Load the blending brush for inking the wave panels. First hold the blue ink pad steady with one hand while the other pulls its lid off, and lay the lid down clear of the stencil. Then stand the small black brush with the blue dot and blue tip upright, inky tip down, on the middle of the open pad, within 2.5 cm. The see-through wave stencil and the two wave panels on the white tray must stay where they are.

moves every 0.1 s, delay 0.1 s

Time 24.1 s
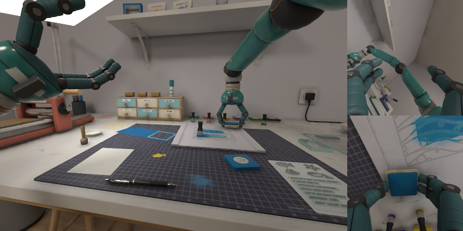C512 R563541412505600505409502541051t500462645i512530647m488530646e564459337 L466482323572446544489430430090t500554646i512447647m488447647e430545230 E466511

Rt500508499i500493499m500493499
R500499500t500501500i500499500m500499500
Rt500499500i500501500m500501500
R500498500t500498500i500503500m500503500
R500492500t500497500i500504500m500504500
R500484499t500492500i500512500m500511500
R496473496500499500500t500494500i500510500
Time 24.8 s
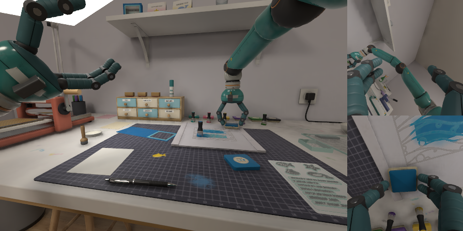C512 R563538412505600505409502541058t500458646i512534647m488533647e564458337 L466482323572445544489430430090t500554646i512447647m488447647e430545230 E466511

R490466492500498500500t500498500e511470491
R479473483500496500500t500502500e516467488
R467484475501495501500t500502500e520470487
R460493471501493501500m500501500e515476488
R459496470501492500500e508481490
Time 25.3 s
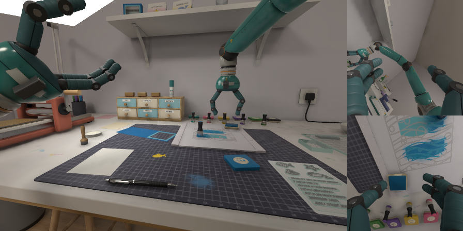C512 R552525403503600507406501535070t500455646i512542647m488542647e571444332 L466482323571445544489430430090t500554646i512447647m488447647e430545230 E466511

R459497469500492500500
R460497469500493501500
R462498471500493501500
R466498474500494501500e499494497
R474498481500496500500e500498499
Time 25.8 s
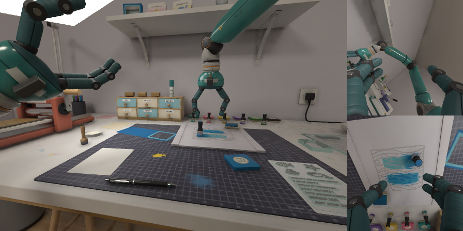C512 R531523387502600509402500521070t500456646i512542647m488543647e571434328 L466482323572445544489430430090t500554646i512447647m488447647e430545230 E466511

R484499488500497500500
R491500494
hold
hold
hold
R500505499t500508500i500492500m500492500
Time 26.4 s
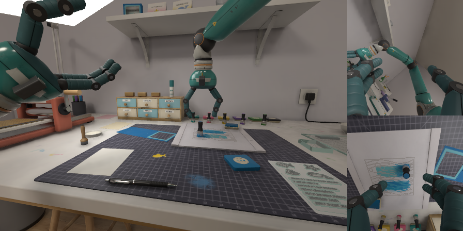C512 R525523382502600510402500517070t500456646i512542647m488543647e570433327 L466482323572445544489430430090t500554646i512447647m488447647e430545230 E466511

R500511498t500512500i500488500m500488500
R500518499t500512500i500488500m500488500
R499520500t500512500i500488500m500488500
R499517499t500512500i500488500m500488500
R500512499t500513500i500487500m500488500
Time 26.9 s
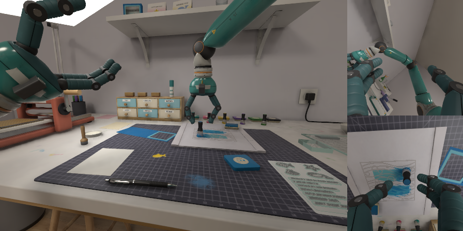C512 R524530382502600509402500518044t500469646i512530647m488530647e568435329 L466482323572446544489430430090t500554646i512447647m488447647e430545230 E466511

R501507500i500492500
Rt500504499i500496499m500497499
Rt500503500i500496500m500497500
Rt500502499i500498499
Rt500505498i500496499m500496499
Rt500505500i500495500m500495500
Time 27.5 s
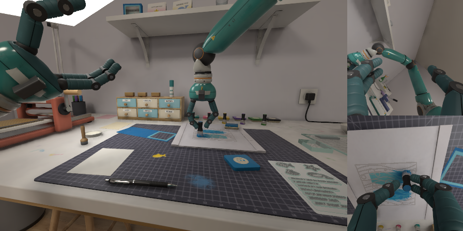C512 R524533381502600509402500517018t500482645i512517647m488518647e567436329 L466482323572445544489430430090t500554646i512447647m488447647e430545230 E466511

Rt500503501m500495500
Rt500502501i500496500
Rt500504500i500495500m500495500
Rt500505500i500495500m500495500
Rt500499500i500498500m500495500
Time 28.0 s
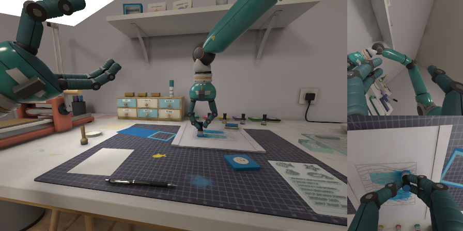C512 R524533381502600509402500517008t500487645i512512646m488512647e567436329 L466482323572445544489430430090t500554646i512447647m488447647e430545230 E466511

Rt500502499i500498499m500498499
R500501500t500506497i500496498m500497498
Rt500509496i500496498m500496498
Rt500507497i500497498m500497498
Ri500496499m500496499
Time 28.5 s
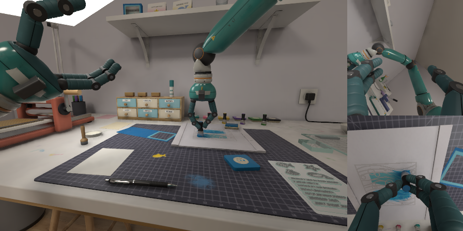C512 R524533381502600509402500517005t500488645i512510646m488511647e567436329 L466482323572445544489430430090t500554646i512447647m488447647e430545230 E466511

Rm500495498
Rt500506498i500495498
hold
Rt500507498
hold
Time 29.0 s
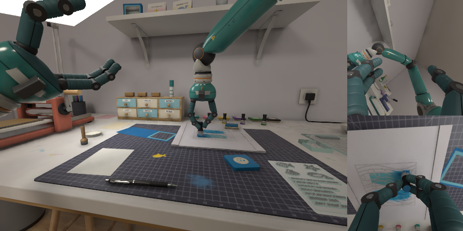C512 R524533381502600509402500517005t500488645i512510646m488511646e567436329 L466482323572445544489430430090t500554646i512447647m488447647e430545230 E466511

hold
Rt500507497i500495498
Rm500494498
hold
hold
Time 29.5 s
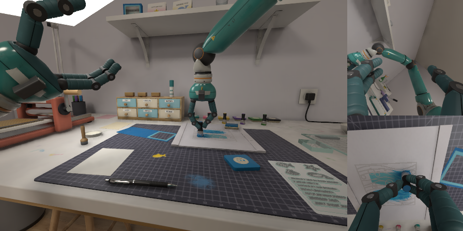C512 R524533381502600509402500517005t500489645i512510646m488511646e567436329 L466482323572445544489430430090t500554646i512447647m488447647e430545230 E466511

R500491500t500507497i500494498
R501481501
R508472505t500508497
R517470511
R529479520
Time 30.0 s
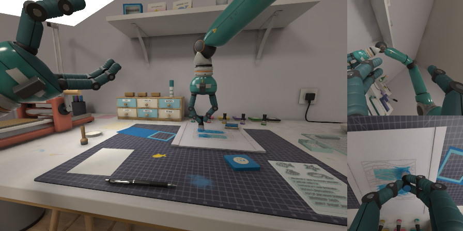C512 R526526382502600510402500517005t500489645i512510646m488511647e570434328 L466482323572445544489430430090t500554646i512447647m488447647e430545230 E466511

R539492527e518511501
R544499531e516515503
R545500531
R544499531
R543499530
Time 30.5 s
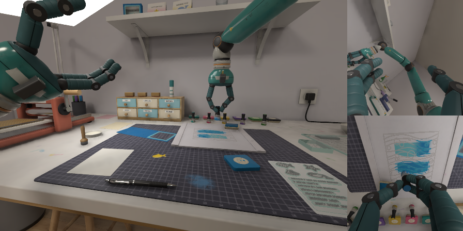C512 R546521397501600509402500517004t500489645i512510646m488511647e578439328 L466482323572446544489430430090t500554646i512447647m488447647e430545230 E466511

R540502528
R534506524
R521512515
R508515506
R501510501
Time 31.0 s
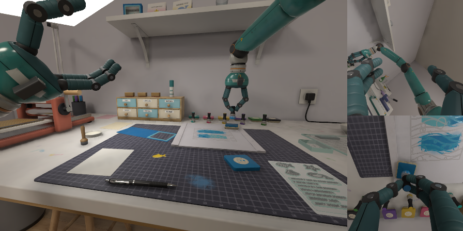C512 R565523410501600509402499517004t500489645i512510646m488511647e575448333 L466482323572446544489430430090t500554646i512447647m488447647e430545230 E466511

R500503500501500499500
hold
hold
R499504500
R499508500
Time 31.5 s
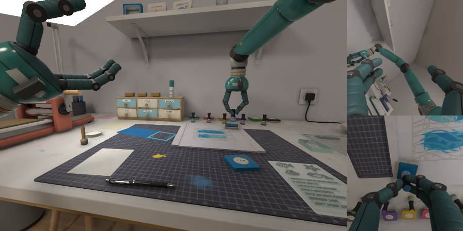C512 R565526410502599510402500517004t500489645i512510646m488511647e575449333 L466482323572445544489430430090t500554646i512447647m488447647e430545230 E466511

R499510500
R499508500
R499505500
hold
hold
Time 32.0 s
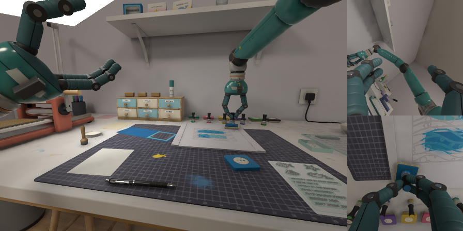C512 R564530410502599510402500518004t500489645i512510646m488511647e574450334 L466482323572445544489430430090t500554646i512447647m488447647e430545230 E466511

R500500500t500505498i500495498m500495498
R500499500t500502499i500498499m500498499
Rt500499500i500501500m500501500
Rt500498500i500502500m500502500
Rt500497500i500503500m500503500
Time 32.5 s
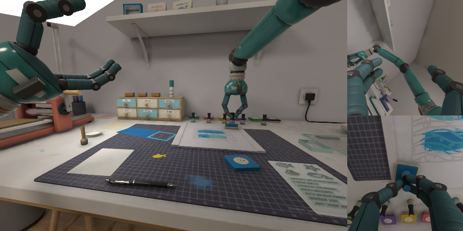C512 R564530410502599510402500518006t500488645i512511647m488512647e574450334 L466482323572445544489430430090t500554646i512447647m488447647e430545230 E466511

R501499500t500496500i500504500m500504500
R501495500t500489500i500513500m500512500
R500488500t500481500i500520500m500519500
R500477499t500479500i500522500m500521500
R500468496e510488494
